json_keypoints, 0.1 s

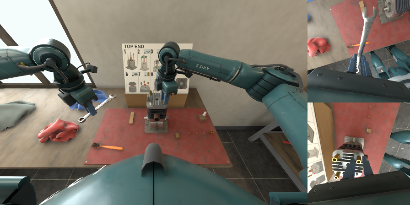R 455 -51 254, 0 0 -100, -95 -33 0, 22. L 360 239 287, 1 1 -100, -53 -85 -1, 12. Base. Head 0 46. Camera 110 0 592, 70 0 -72, 0 -100 0
{"right": {"points": [455.0, -51.1, 374.1, 474.6, -43.8, 254.1, 434.9, -57.5, 254.1]}, "left": {"points": [359.0, 237.3, 407.2, 351.7, 225.1, 287.0, 368.5, 252.1, 287.5]}, "base": [0.0, 0.0, 0.000], "head": [-0.001, 0.801]}

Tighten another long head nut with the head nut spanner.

{"right": {"points": [455.2, -50.9, 374.1, 468.8, -35.0, 254.1, 440.7, -66.2, 254.1]}, "left": {"points": [358.8, 237.4, 407.5, 354.8, 230.1, 287.3, 365.4, 247.0, 287.6]}, "base": [0.2, 0.0, 0.000]}
